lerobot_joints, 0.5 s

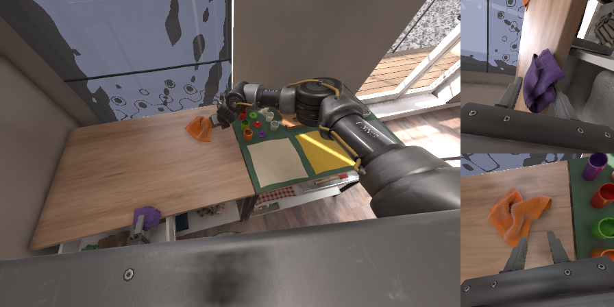R joints 77 6 -102 65 -44 -26 124, 687 -8 835, 51 20 -84, 32 -95 -3, 37. L joints -34 32 -46 107 61 3 -68, 277 321 736, 96 14 -26, -25 -4 -97, 53. Torso joints 754. Base. Head -6 57. Camera 119 -7 1436, 54 -5 -84, -10 -99 0
{"right_j1.pos": 77.0, "right_j2.pos": 5.5, "right_j3.pos": -101.7, "right_j4.pos": 65.3, "right_j5.pos": -44.5, "right_j6.pos": -25.6, "right_j7.pos": 124.0, "right_grip.pos": 34, "left_j1.pos": -33.6, "left_j2.pos": 31.9, "left_j3.pos": -46.2, "left_j4.pos": 106.6, "left_j5.pos": 61.1, "left_j6.pos": 3.5, "left_j7.pos": -67.9, "left_grip.pos": 48, "t1.pos": 754.3, "forward.pos": 0.0, "left.pos": 0.0, "turn_left.pos": 0.0, "pan.pos": -5.7, "tilt.pos": 57.3}

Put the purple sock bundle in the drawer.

{"right_j1.pos": 77.0, "right_j2.pos": 5.5, "right_j3.pos": -101.7, "right_j4.pos": 65.3, "right_j5.pos": -44.5, "right_j6.pos": -25.6, "right_j7.pos": 124.0, "right_grip.pos": 34, "left_j1.pos": -33.7, "left_j2.pos": 32.0, "left_j3.pos": -46.2, "left_j4.pos": 106.8, "left_j5.pos": 61.1, "left_j6.pos": 3.4, "left_j7.pos": -68.0, "left_grip.pos": 40, "t1.pos": 754.3, "forward.pos": 0.0, "left.pos": 0.0, "turn_left.pos": 0.0, "pan.pos": -5.7, "tilt.pos": 57.3}
